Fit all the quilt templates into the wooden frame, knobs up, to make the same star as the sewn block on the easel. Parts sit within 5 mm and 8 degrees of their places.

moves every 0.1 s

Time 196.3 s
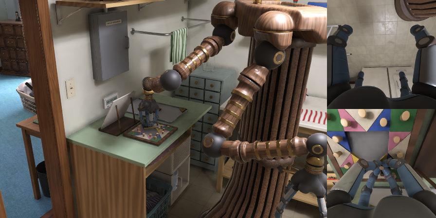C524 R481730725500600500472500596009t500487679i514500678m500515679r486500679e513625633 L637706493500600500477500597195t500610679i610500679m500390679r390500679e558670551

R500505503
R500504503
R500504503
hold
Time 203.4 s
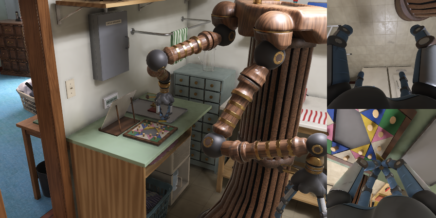C524 R504721731500600500574500568009t500486678i514500679m500514679r486499679e496602644 L637706493500600500477500597195t500610679i610500679m500390679r390500679e558670551

R471501443500525500500e511450473
R471501444499525500500e513456475
R473501447499524500500e522477471
R477502454500521500500e530496466
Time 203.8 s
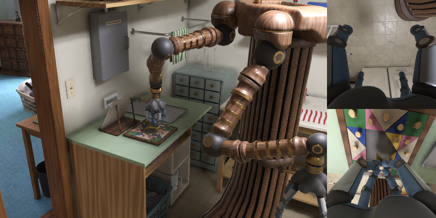C524 R491722707500600500593500537009t500486678i514500679m500514679r486499679e503584631 L637706493500600500477500597195t500610679i610500679m500390679r390500679e558670551

R485505469500514500500e524507475
R493505485500507501500e515510486
R497504496499503501500e509511492
Re507510494
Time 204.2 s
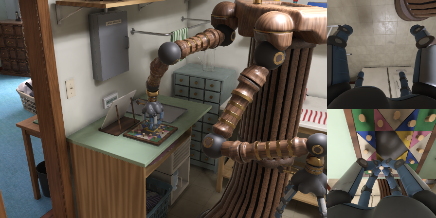C524 R488723700500600500596500527009t500486678i514500679m500514679r486499679e511588623 L637706493500600500477500597195t500610679i610500679m500390679r390500679e558670551

hold
R501501501
hold
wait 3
R501500502
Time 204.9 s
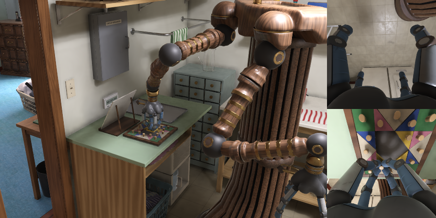C524 R488723700500600500596500527009t500486678i514500679m500514679r486499679e512589622 L637706493500600500477500597195t500610679i610500679m500390679r390500679e558670551

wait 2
R501501501i489500494
hold
R501502501
R501506501
R501510501
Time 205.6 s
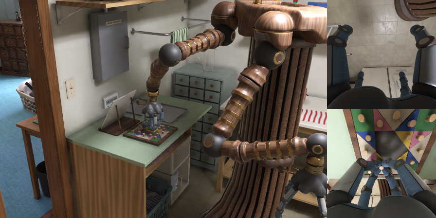C524 R488724700500600500596500527009t500486678i514500679m500514679r486499679e511590622 L637706493500600500477500597195t500610679i610500679m500390679r390500679e558670551

R501513501
R501513501
R500510501
R500508501
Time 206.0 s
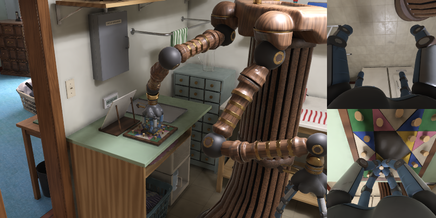C524 R488729700500600500596500527009t500486678i514500679m500514679r486499679e511594623 L637706493500600500477500597195t500610679i610500679m500390679r390500679e558670551

R501507500e504507497
R502506499e509512494
R502504498e511513493
R501503498e510510493
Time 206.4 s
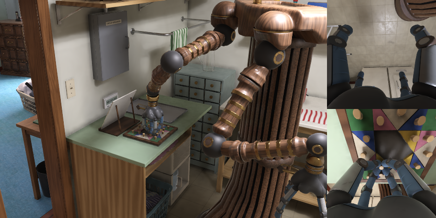C524 R488731700500600500596500527009t500486678i514500679m500514679r486499679e514599621 L637706493500600500477500597195t500610679i610500679m500390679r390500679e558670551

R501503499
hold
hold
R501500501500500500500t500506496i491500495m500491495r509501495
Rt500502499i497500499m500497499r503500499
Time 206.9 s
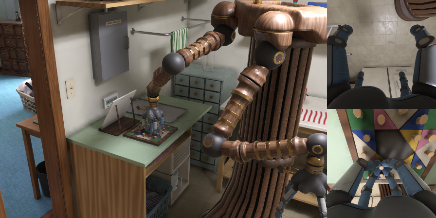C524 R488731699500600500596500527009t500486678i514500679m500514679r486499679e516600620 L637706493500600500477500597195t500610679i610500679m500390679r390500679e558670551

R500500501t500499500i501500500m500501500r499500500
R500500501t500499500i501500500m500501500r499500500
R501500501t500498499i502500499m500502499r498500499
R501500501t500498500i502500500m500502500r498500500
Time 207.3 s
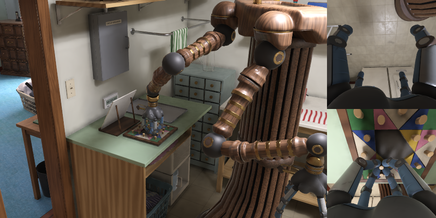C524 R488731699500600500596500527014t500483678i516500679m500516679r483499679e516600620 L637706493500600500477500597195t500610679i610500679m500390679r390500679e558670551

R501500501t500495500i507500500m500506500r494500500
R501499501t500493501i509500500m500509500r491500500
R501494501m500507500r493501500
R500489502500499500500t500496500i504500500
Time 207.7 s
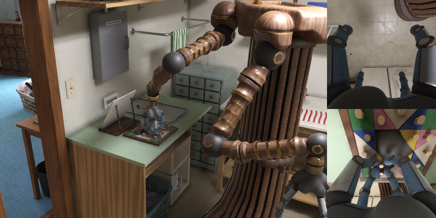C524 R488729699500600500596500527029t500476679i524500679m500524679r476500679e516599620 L637706493500600500477500597195t500610679i610500679m500390679r390500679e558670551

R500485505500497500500
R501484512500492500500
R500490528500481500500
R500498544500471500500
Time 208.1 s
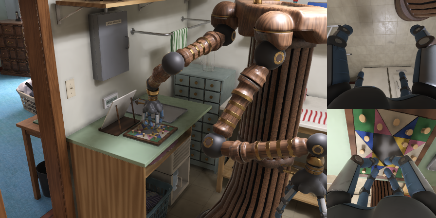C524 R488723707500600500588500547031t500475679i525500679m500525679r475500679e515599621 L637707493500600500477500597195t500610679i610500679m500390679r390500679e558670551

R499502554500463500500
R499501559500459500500
R499501560500458500500e485546538
R499501560500458500500
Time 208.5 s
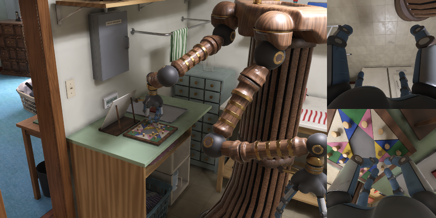C524 R487723729500600500552500585031t500475679i525500679m500525679r475500679e509619634 L637706493500600500477500597195t500610679i610500679m500390679r390500679e558670551

R499501560500458500500
R499502559500458501500
R499501559500459501500
R500501560500459501500e495536553
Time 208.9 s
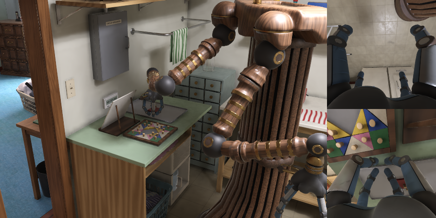C524 R486723759501600500483500599031t500475679i525500679m500525679r475500679e506639655 L637706493500600500477500597195t500610679i610500679m500390679r390500679e558670551

R499501560500458501500e496533555
R499501559500458501500e500531556
R499501559500458501500e502528557
R499501559500458501500e503522558
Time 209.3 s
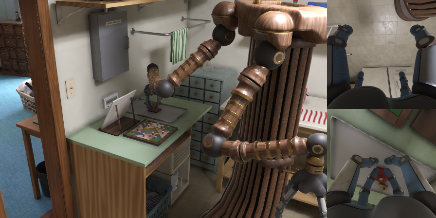C524 R486723781501600499433501574031t500475679i525500679m500525679r475500679e506652680 L637706493500600500477500597195t500610679i610500679m500390679r390500679e558670551

R499501559501458501500e504518558
R499501559501458501500e505512558
R498501559501458502500e505507558
R498500558501459502500e504503556
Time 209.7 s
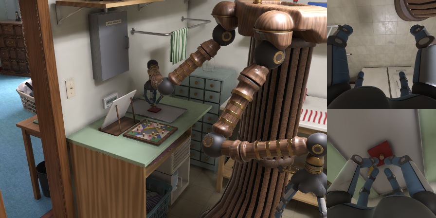C524 R486724810501600499401501511031t500475679i525500679m500525679r475500679e508658707 L637706493500600500477500597195t500610679i610500679m500390679r390500679e558670551

R499503552501464502500e505500549
R499505542501472502500e505498539
R499506526502483502500
R498505511502492502500
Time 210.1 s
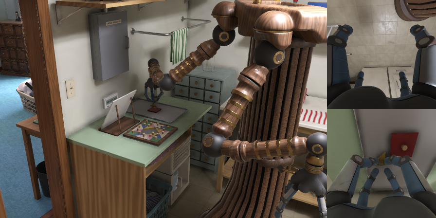C524 R486726825501600499403501476031t500475679i525500679m500525679r475500679e510658725 L637706494500600500477500597195t500610679i610500679m500390679r390500679e558670551

R498503503
hold
hold
hold
R501500500500500500500
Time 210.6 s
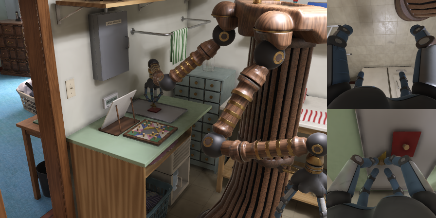C524 R485727826500600500403500474031t500475679i525500679m500525679r475500679e510658725 L637706494500600500477500597195t500610679i610500679m500390679r390500679e558670551

R501501500t500502500i498500500m500497500r503500500
R500508500t500504500i495500500m500495500r505500500
R500514500t500504500m500495500r505500500
R501514500t500504500i495500500m500494500r505500500
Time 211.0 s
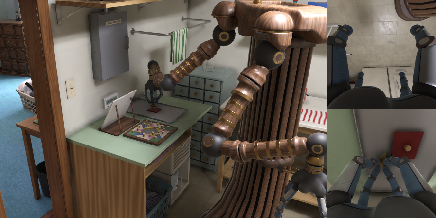C524 R485731826500600500403500474022t500479679i521500679m500521679r479500679e511659725 L637706494500600500477500597195t500610679i610500679m500390679r390500679e558670551

R501510500t500504500i495500500m500494500r505500500
R501505500t500504500i495500500m500494500r506500500
Rt500504501i495500500m500494500r506500500
Rt500504500i494500499m500494499r506500499
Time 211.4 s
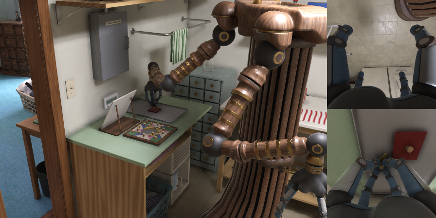C524 R485732826500600500403500474013t500483679i516500679m500515680r484500680e512659726 L637706494500600500477500597195t500610679i610500679m500390679r390500679e558670551

Rt500501500i498500499m500498499r502500499
Rt500503497i494500496m500494496r506500496
R501499500t500506496i490500494m500489494r511500494
R501492500t500508495i488500493m500487492r513500492
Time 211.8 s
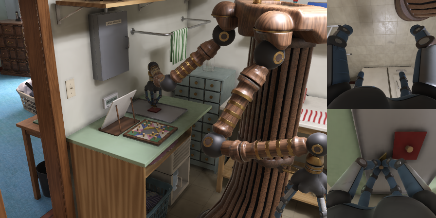C524 R485732826500600500403500474010t500484678i515500679m500513679r486500679e512659725 L637706494500600500477500597195t500610679i610500679m500390679r390500679e558670551

R501484499m500488493r513500493
R500477495e493495493
R499474487r512500494e492496487
R499483470e499504472
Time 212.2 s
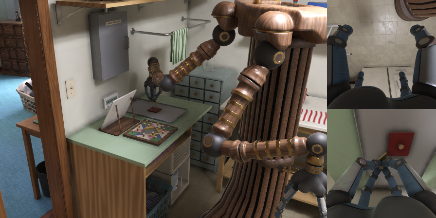C524 R484722821499600500403499474009t500484678i515500678m500513679r486500679e510658722 L637706494500600500477500597195t500610679i610500679m500390679r390500679e558670551

R498495453e507513458
R499500443e512517451
R500501440e516516449
R501501440e519514451
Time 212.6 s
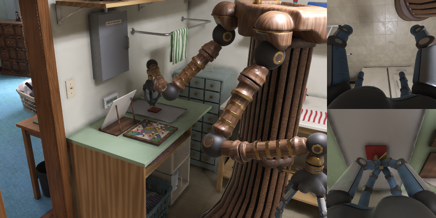C524 R483721797499600501403500474009t500484678i515499678m500513679r486500679e515665701 L637706493500600500477500597195t500610679i610500679m500390679r390500679e558670551

R501502442e525516457
R501502444e528516461
R501502445e526511462
R500502444e521504459
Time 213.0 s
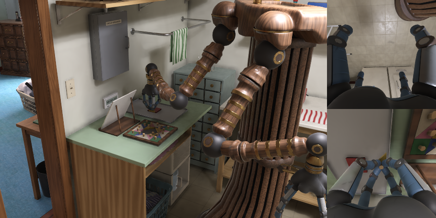C524 R483721775499600501403500474009t500484678i515499678m500513679r486500679e527671682 L637706493500600500477500597195t500610679i610500679m500390679r390500679e558670551

R499501443e507489449
R498501442499499499500e493472439
R496501438499499499500e498470439
R494501434e513478446
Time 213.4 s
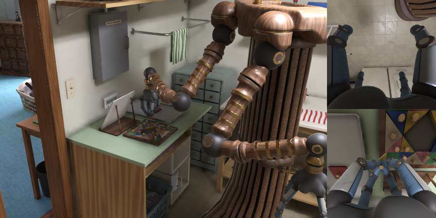C524 R481721746499600501404499473009t500484678i515499678m500513679r486500679e529663657 L637706493500600500477500597195t500610679i610500679m500390679r390500679e558670551

R491501434e522484453
R488502435e522484459
R485502439e519485465
R483503445e514485472
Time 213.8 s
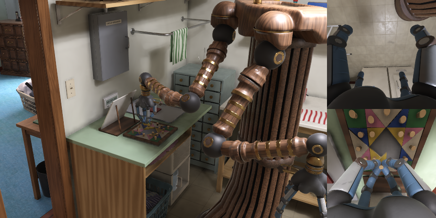C524 R475721718500600501404500473009t500484678i515499678m500513679r486500679e539657638 L637707493500600500477500597195t500610679i610500679m500390679r390500679e558670551

R486504461
R492505479499499500500
R497505492
hold
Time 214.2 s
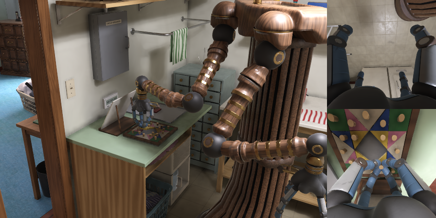C524 R472723709500600500404500472009t500484678i515499678m500513679r486500679e542654633 L637706493500600500477500597195t500610679i610500679m500390679r390500679e558670551

Rt500508496m499490494
hold
hold
R500506501
R500511501
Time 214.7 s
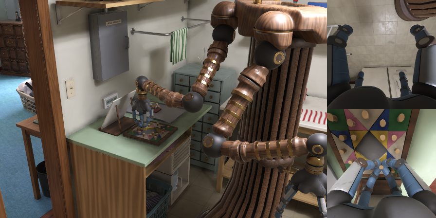C524 R471724709500600500404500472009t500484678i515500678m500513679r486500679e542654633 L637706493500600500477500597195t500610679i610500679m500390679r390500679e558670551

R500513501500501500500
R500512500
R500510500
R501508501
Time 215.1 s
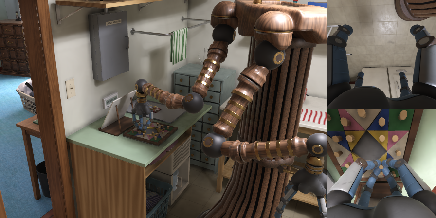C524 R471729709500600500404500473009t500484678i515500678m500513679r486500679e543655634 L637706493500600500477500597195t500610679i610500679m500390679r390500679e558670551

R500507501
R499506501
R499505500
R499504500
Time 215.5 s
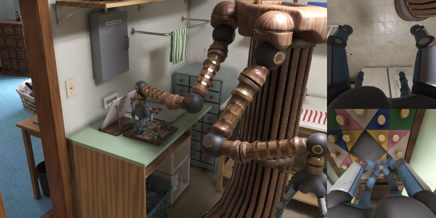C524 R470731709500600500404500473009t500484678i515500678m500513679r486500679e543656635 L637706493500600500477500597195t500610679i610500679m500390679r390500679e558670551

hold
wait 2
Rt500504498i494500497m500495497r506499497
R500500501t500499500i499500500m500499500r501500500
R500499501i501500500m500501500r499500500
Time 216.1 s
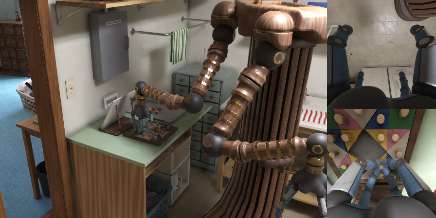C524 R470731709500600500404500473012t500483679i516500679m500514679r485500679e543656635 L637706493500600500477500597195t500610679i610500679m500390679r390500679e558670551

Rt500499500i502500500m500501500r498500500
R501500501t500498499i502500499m500502499r498500499
Rt500497499i503500499m500503499r497500499
R501500500t500492500i508500500m500511500r490500500
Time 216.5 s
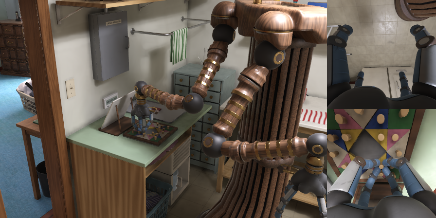C524 R470731709500600500404500473017t500480678i518500678m500517678r483500678e542656635 L637706493500600500477500597195t500610679i610500679m500390679r390500679e558670551

R501499500t500494501m500510501
R501494501m500507501r494500501
R501489502r498500500e496494497
R502485506500501500500e493493497
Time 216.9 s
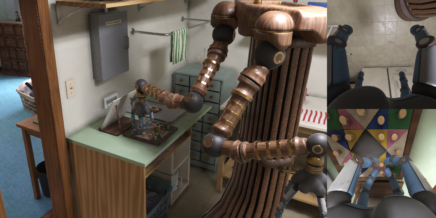C524 R470727709500600500404500473031t500475679i525500679m500525679r475500679e542655634 L637706493500600500477500597195t500610679i610500679m500390679r390500679e558670551

R504484512500503500500
R509490529500507500500
R514497545500511500500
R517501557500513500500e474505526
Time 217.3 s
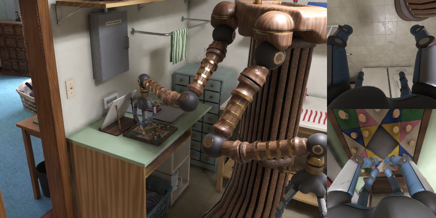C524 R475723724500600500401500486031t500475679i525500679m500525679r475500679e537655638 L637706493500600500477500597195t500610679i610500679m500390679r390500679e558670551

R517501562499515500500e470504531
R516501564500516500500e469504537
R514501565501515500500e470503540
R513501564501515500500e470502543
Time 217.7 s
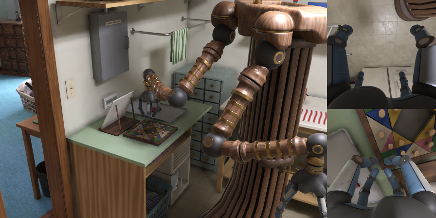C524 R481723752500600500400501509031t500475679i525500679m500525679r475500679e523657654 L637706493500600500477500597195t500610679i610500679m500390679r390500679e558670551

R512501564500515500500e470501546
R510501564500515501500e471499549
R509501565501515501500e474496551
R508500565501515500500e476493553
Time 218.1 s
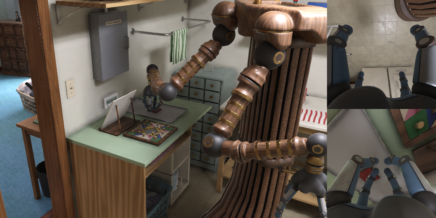C524 R485724776500600499404501529031t500475679i525500679m500525679r475500679e510656676 L637706493500600500477500597195t500610679i610500679m500390679r390500679e558670551

R507501563501515500500e478492553
R505504556502514501500e484492547
R503506545502511501500e490494538
R502506527501506501500
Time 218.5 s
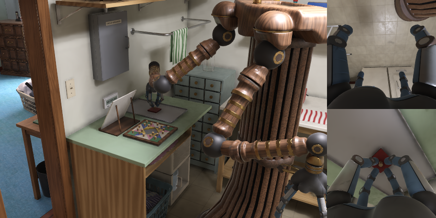C524 R488725802500600499413501549031t500475679i525500679m500525679r475500679e502652699 L637706494500600500477500597195t500610679i610500679m500390679r390500679e558670551

R501506510
R499504502
R500502500501500500500
hold
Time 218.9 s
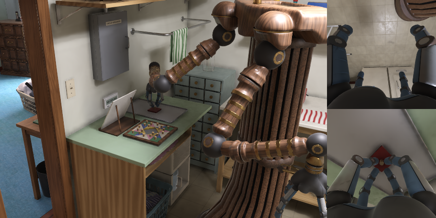C524 R488726803500600500413500549031t500475679i525500679m500525679r475500679e502652701 L637706493500600500477500597195t500610679i610500679m500390679r390500679e558670551

hold
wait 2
R500501499
hold
hold
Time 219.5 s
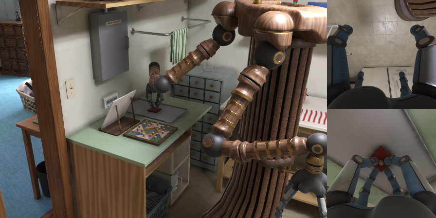C524 R488727803500600500413500549031t500475679i525500679m500525679r475500679e502653701 L637706493500600500477500597195t500610679i610500679m500390679r390500679e558670551

hold
R501508500t500505500i495500500m500494500r504500500
R501515499
R501515499t500505500i495500500m500494500r505500500
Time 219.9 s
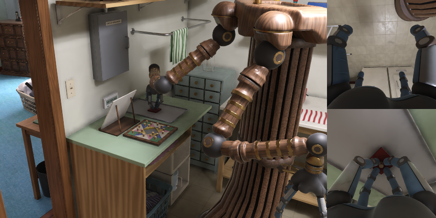C524 R488731803500600500413500549022t500479679i521500679m500521679r478500679e503654701 L637706493500600500477500597195t500610679i610500679m500390679r390500679e558670551

R500510500t500505500i495500500m500494500r505500500
Rt500505500i495500500m500494500r505500500
Rt500505500i495500500m500494499r505500500
Rt500506500i495500500m500493499r505500500
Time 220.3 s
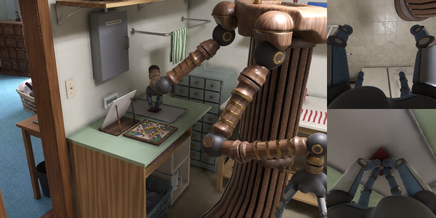C524 R487732803500600500413500549012t500484679i516500679m500516680r483500679e504654701 L637706493500600500477500597195t500610679i610500679m500390679r390500679e558670551

R501501500t500501500i494500500m500498499r501500500
Rt500500499i497500500r500500499
R501500500t500506497i495500497m500493496r507500497
R501493500t500509495i492500494m500488494r512500494
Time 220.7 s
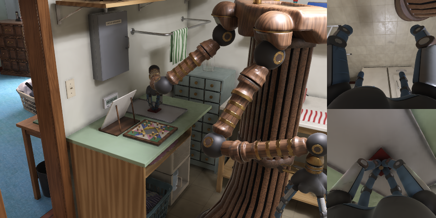C524 R487732803500600500413500549010t500485680i514500679m500515680r484500679e504654701 L637706493500600500477500597195t500610679i610500679m500390679r390500679e558670551

R501484500e494493497
R501476496t500508496m499489495r510500495e493491493
R501474489500498500500e496493487
R500483473500493500500i491500495m499489494e503501474
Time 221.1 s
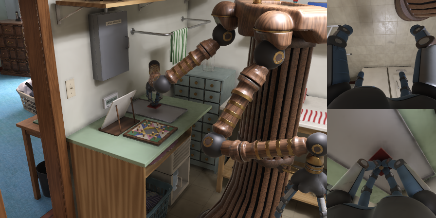C524 R487722799500600500412500547009t500486679i514500679m501514680r484500679e502652698 L637706494500600500477500597195t500610679i610500679m500390679r390500679e558670551

R500495458500489500500t500509496i490500494m499488493r511500494e511507461
R499500448500487500500t500509495i489500493m499486492r513500493e518510453
R499500443500485499500t500510495i488500494e522509450
R499501442499485499500e525509450
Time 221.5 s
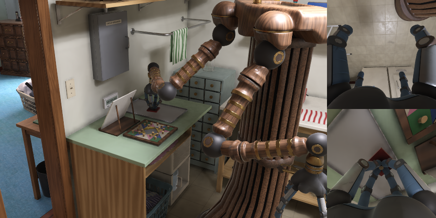C524 R486721776500600501404499528008t500486680i514500679m501514679r485500679e509656678 L637706493500600500477500597195t500610679i610500679m500390679r390500679e558670551

R500502442499485500500e527507452
R499502441499485500500e529504453
R499501441499485499500e531501455
R499501441499485499500e532500458
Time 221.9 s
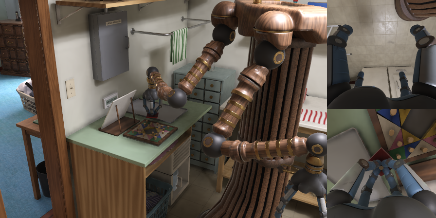C524 R486721754499600501400499508008t500486680i513500679m501514679r485500679e523658656 L637706493500600500477500597195t500610679i610500679m500390679r390500679e558670551

R499502441499485499500e533499460
R499502441499485499500e533497462
R499501442499485499500e533495465
R499502446499486500500e532494470
